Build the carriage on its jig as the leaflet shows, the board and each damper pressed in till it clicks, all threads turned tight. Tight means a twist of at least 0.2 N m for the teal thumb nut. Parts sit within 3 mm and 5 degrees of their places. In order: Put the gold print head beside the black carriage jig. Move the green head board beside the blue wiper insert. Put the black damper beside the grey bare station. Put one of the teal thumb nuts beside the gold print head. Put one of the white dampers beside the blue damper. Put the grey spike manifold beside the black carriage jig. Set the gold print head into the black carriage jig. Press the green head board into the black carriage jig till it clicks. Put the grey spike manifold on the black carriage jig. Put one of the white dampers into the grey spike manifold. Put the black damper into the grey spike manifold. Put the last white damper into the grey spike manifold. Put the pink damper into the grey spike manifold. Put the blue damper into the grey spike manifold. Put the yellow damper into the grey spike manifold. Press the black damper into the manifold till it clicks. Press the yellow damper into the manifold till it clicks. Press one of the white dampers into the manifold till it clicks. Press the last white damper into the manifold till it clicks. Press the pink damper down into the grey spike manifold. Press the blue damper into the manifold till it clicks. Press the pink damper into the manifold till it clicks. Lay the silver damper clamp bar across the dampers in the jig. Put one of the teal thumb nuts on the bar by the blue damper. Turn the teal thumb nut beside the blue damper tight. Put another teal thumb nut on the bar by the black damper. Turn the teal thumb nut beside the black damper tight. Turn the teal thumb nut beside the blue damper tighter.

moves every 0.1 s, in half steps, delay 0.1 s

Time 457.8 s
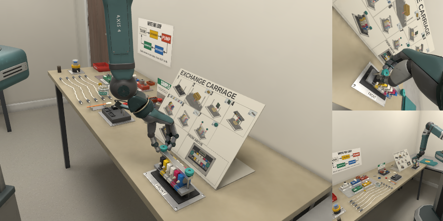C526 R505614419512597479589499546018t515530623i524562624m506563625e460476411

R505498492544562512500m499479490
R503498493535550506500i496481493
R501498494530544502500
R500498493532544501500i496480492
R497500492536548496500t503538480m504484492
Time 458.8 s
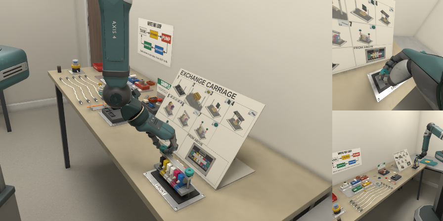C526 R505614418511594532595500468016t519530624i521563625m506559622e461478406

Rt498532487i499484494m499490497
R499500506495494503500t499511497i500494498m500496499
R499500506489486505500t501499500i500501500m501501500
R500500507482478505500t501497499i499503500m501503500
R501500509477468505500t500496499i499505500m501505500
R500498512471460502500t497493500i501507500m501510502
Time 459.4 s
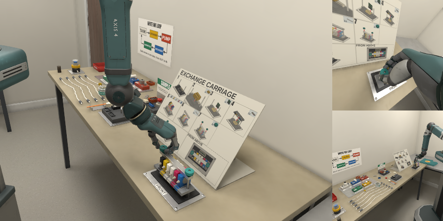C526 R505614418506597525597500477020t520528624i522565625m506560622e461477406

R500498512467452500500t496495501i502507500m501511503
R501500509464450499500t496498501i502502500m500510503
R500500507465450497500m500501501
R497500507467452493500t499502500i501498500
R497500507466452488500
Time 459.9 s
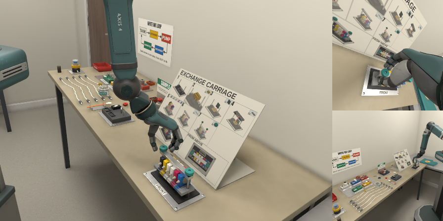C526 R505614418502600496598499520035t516522625i523571625m507573625e460475409

R494500506467452486500
R494500506470456486500
R498502504480474491500
hold
R500500500
